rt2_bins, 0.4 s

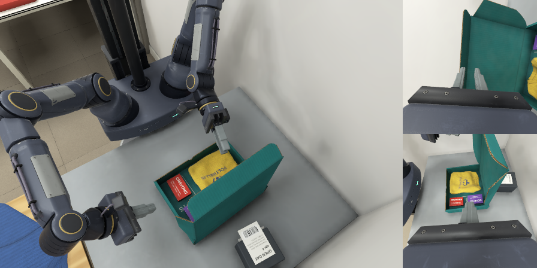R 562 -204 303, -2 71 -71, 100 3 0, 0. L 530 53 341, 95 -22 -20, -21 -1 -98, 22. Base. Camera 781 -181 985, -43 27 -86, 52 85 0

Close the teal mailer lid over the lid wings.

0 128 128 128 128 128 128 247 109 128 133 129 132 128 208 128 128 128
